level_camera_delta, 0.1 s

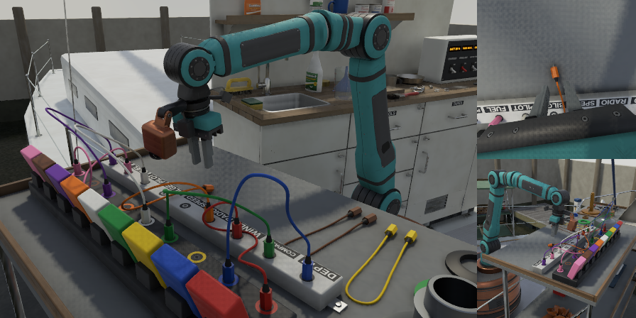R -83 343 852, 9 99 10, 78 0 -62, 29. Camera 436, 0 37 93, 100 0 0

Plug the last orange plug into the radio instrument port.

R497519503508497494500
